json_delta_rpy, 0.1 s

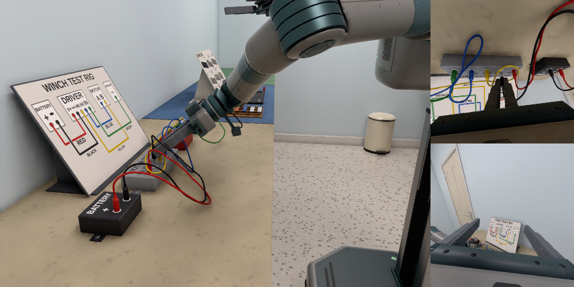R 591 -117 1267, 74 66 -7, 63 -73 -25, 128. L 729 345 885, 76 26 -59, -33 94 -1, 10. Camera 410 1128 1187, 20 -93 -32, -98 -21 0

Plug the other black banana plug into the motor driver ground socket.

{"left": {"position": {"x": 0.1, "y": -0.3, "z": -1.0}, "grip": 0.00}}
